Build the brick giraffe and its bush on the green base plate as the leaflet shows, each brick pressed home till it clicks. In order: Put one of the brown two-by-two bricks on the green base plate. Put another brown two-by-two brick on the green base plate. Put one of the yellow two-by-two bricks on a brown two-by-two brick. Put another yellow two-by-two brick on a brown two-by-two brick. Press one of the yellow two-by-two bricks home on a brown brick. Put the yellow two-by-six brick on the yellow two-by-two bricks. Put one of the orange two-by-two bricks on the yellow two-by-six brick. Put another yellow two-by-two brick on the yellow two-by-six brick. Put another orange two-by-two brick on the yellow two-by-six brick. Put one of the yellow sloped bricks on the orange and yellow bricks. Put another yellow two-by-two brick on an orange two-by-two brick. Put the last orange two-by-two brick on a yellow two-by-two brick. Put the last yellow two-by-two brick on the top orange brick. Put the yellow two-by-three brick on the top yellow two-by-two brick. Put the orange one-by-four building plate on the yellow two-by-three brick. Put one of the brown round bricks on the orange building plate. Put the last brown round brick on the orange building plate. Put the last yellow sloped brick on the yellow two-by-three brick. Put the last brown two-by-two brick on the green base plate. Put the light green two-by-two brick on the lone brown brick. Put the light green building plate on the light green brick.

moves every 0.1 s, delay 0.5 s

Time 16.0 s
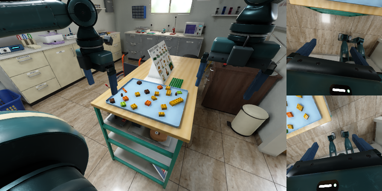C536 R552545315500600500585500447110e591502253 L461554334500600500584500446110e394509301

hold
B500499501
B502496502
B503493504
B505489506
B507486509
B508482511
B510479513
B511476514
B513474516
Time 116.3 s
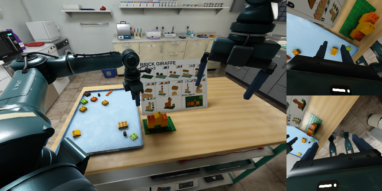C536 R552544315500600500585500447110e591502253 L486590359507600503543499410044e413537329

L457514525503487498500
L458514525503487498500
L460515524503487498500
L464515521503489498500
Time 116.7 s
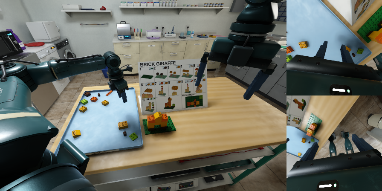C536 R552544315500600501585500447110e591502253 L467594370510599507560499420044e402540321

L472515516502493499500
L482514511501496500500
L491508505
hold
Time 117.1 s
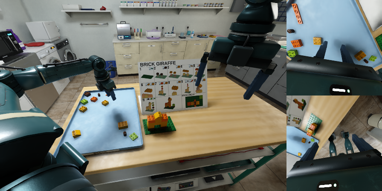C536 R552544315500600500585500447110e591502253 L446601382512598514576500435044e394542314

hold
hold
L500508500
L500517500
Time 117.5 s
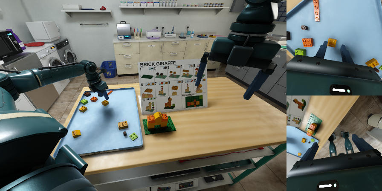C536 R552544315500600501585500447110e591502253 L436606388512598517582500443044e394543313

L500521500
L500520500
L500514499
L500507499500499500500
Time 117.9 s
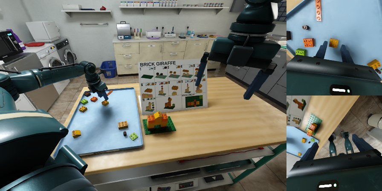C536 R552544315500600500585500447110e591502253 L435607388512598517582500443044e394543313

L500502500
L501501500
hold
L500500500500500500460
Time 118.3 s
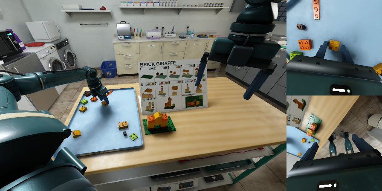C536 R552544315500600500585500447110e591502253 L435615388512598517582500443044e395544314

L500500500500500500460
L500500500500500500460
hold
hold
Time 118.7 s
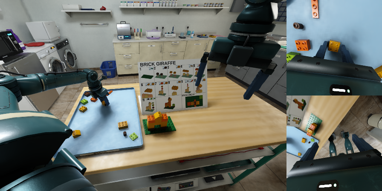C536 R552544315500600500585500447110e591502253 L435617388511598517583500444044e395544315

hold
L503485498500501500500
L509471496500502500500
L520466490500505500500
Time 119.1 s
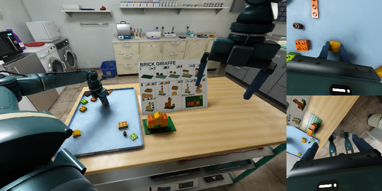C536 R552544315500600500585500447110e591502253 L435617388511598518583500444031e395544315

L531469484500509500500
L538474480500512500500e503495504
L541479478499512500500e506494507
Re500498500 L543482478499512500500e509494510
L543485477499512500500
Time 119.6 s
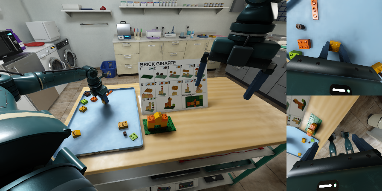C536 R552544315500600500585500447110e591502253 L437611387512598517582500443031e394544314

L544486477500512500500
L544488477500512500500
L544489477500511499500
L544490477499511499500e521493516
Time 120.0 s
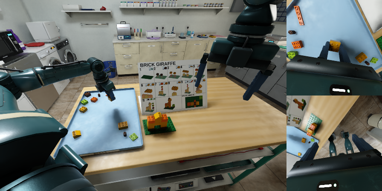C536 R552545315500600500585500447110e592503253 L453600379514598515572500431031e395543315

L544491477499512500500e525490518
L545491476500512500500
L545493476500512500500
L545495477500512499500
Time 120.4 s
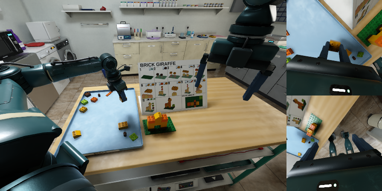C536 R552545315500600500585500447110e592502253 L474593368517598512557501418031e403541322

L545497477500512499500
L545499477499512500500
L543503478499511500500e538495513
L539508481500510499500
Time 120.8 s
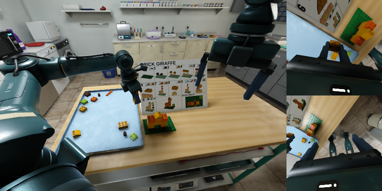C536 R552545315500600500585500447110e591502253 L494588358518598509541501409031e415536330

L528513488501507499500
L516517494
L506513498
L501507500
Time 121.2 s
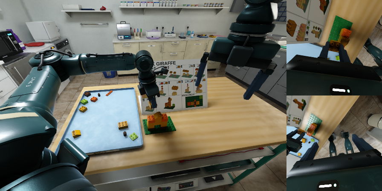C536 R552545315500600500585500447110e591502253 L511587349519598505526500403031e427536336

L500503500
hold
hold
hold
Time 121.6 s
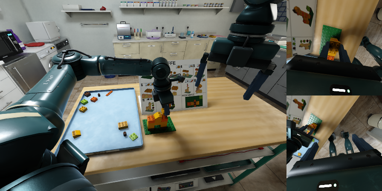C536 R552545315500600500585500447110e591502253 L524593344520598504516500401031e438537339

L496500500499501500500
L494501500
L495502500
L497502500
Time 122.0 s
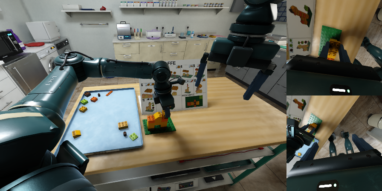C536 R552545315500600500585500447110e591502253 L524595344520598504516501401031e438537339

L498502500
L499502500
L500503500
L500504500
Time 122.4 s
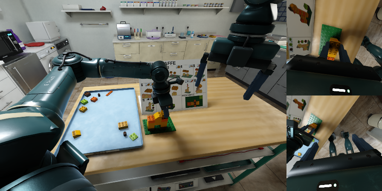C536 R552545315500600500585500447110e591502253 L523595344521598503515500401031e437538339

L501508500500500501500
L501512500
L501512500
hold
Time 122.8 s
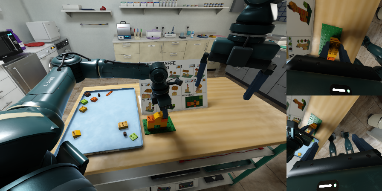C536 R552545315500600500585500447110e591502253 L522596344520598503515500401031e436538339

L500504500
L500500500500500500500
L500499500
hold
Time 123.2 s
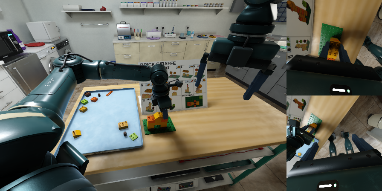C536 R552545315500600501585500447110e592502253 L522598344520598504515500401031e437539339

hold
hold
L500500500500500500513
hold
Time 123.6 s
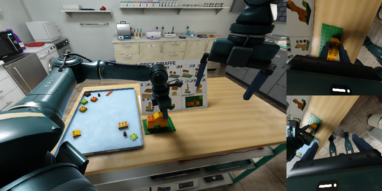C536 R552545315500600500585500447110e591502252 L522597344520598504515500401031e437539339

hold
hold
L498498501
L492487503
L484477505500501501500
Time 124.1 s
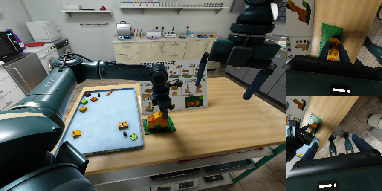C536 R552545315500600500585500447110e591502252 L522597344520598503515500401033e437539339

L470479511499504505500e481488494
L458486518499506509500
L452494523499506510500
L452499523500507510500
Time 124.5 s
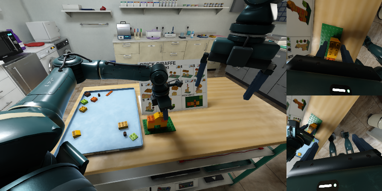C536 R552545315500600500585500447110e591502252 L522597344520598503515500401044e436539339

L452503523500507510500
L452504524500507511500
L453506524500507511500e483501492
L453507524501507510500e485499492
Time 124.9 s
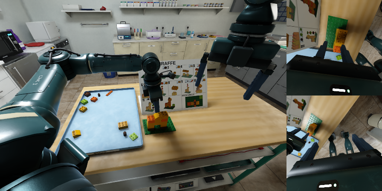C536 R552545315500600500585500447110e591502253 L507588350512599501509500400044e426535335

L453507524501507510500
L453507524501507510500
L453508524502507510500
L453509525502507510500
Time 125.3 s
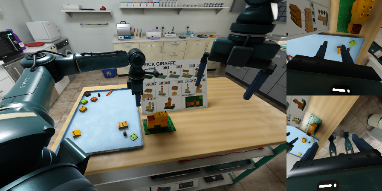C536 R552545315500600500585500447110e591502253 L486589360497600500498500400044e417536332

L454509525502507510500
L454509525503507510500
L455510524503507510500e492500494
L454510525503507510500
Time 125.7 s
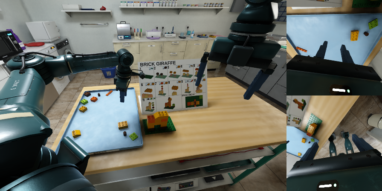C536 R552544315500600500585500447110e591502252 L465592370483599502487500401044e411537328

L455510526503507510500
L455511525503507510500
L457511523504507509500
L461512522504507508500
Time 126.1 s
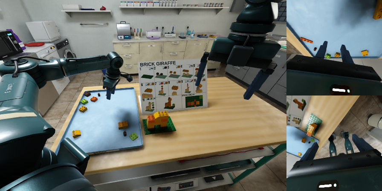C536 R552544315500600501585500447110e591502252 L445596380470595507477500403044e407538325

L469512517503505505500
L479510512
L490506506501500501500
L498502502
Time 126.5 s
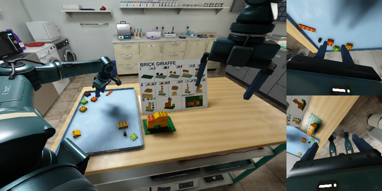C536 R552545315500600500585500447110e591502252 L427601390459590513468499405044e405540324

hold
hold
L500509499
L500518499500499500500
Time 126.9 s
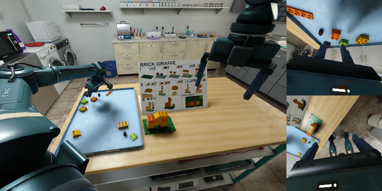C536 R552545315500600500585500447110e591502252 L413606397453586519462500408044e403542323

L500522499
L500520499
L500514499
L500507500
